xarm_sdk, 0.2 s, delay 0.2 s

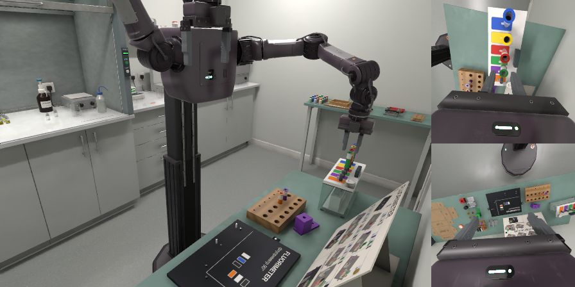R 392 -266 587, 0 0 -100, 0 100 0, 110. L 584 293 251, 0 0 -100, 98 17 0, 33. Base. Camera 904 -712 639, -68 63 -38, 68 74 2
right.set_servo_cartesian([392.3, -266.2, 586.5, 179.9, -0.1, -180.0])
right.set_gripper_position(850)
left.set_servo_cartesian([584.4, 293.4, 250.7, 180.0, 0.0, 100.0])
left.set_gripper_position(253)
base.move(0.0, 0.0, 0.0)

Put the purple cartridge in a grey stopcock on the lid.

right.set_servo_cartesian([391.2, -266.1, 586.7, 179.9, 0.0, -180.0])
left.set_servo_cartesian([548.8, 245.6, 252.7, 179.9, 0.0, 98.6])
base.move(0.1, 0.0, 0.0)
